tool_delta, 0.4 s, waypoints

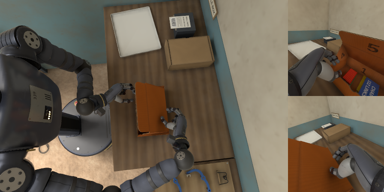R 106 770 93, -54 69 48, 66 0 75, 30, tips 16 25 124, 24 70 125, 6 70 125, -10 41 66, -21 39 59. L -52 780 184, 75 65 -10, -35 27 -90, 23, tips 15 -28 124, 24 -66 125, 7 -66 125, -10 -40 66, -21 -40 59. Base. Camera 902, 0 97 23, 100 0 0

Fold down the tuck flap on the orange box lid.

R500500501500500500503t498496501i500500500m500500500r500500500l500500500 L552554472512487554501t500500500i500500500m500500500r500500500l500500499 B500500500
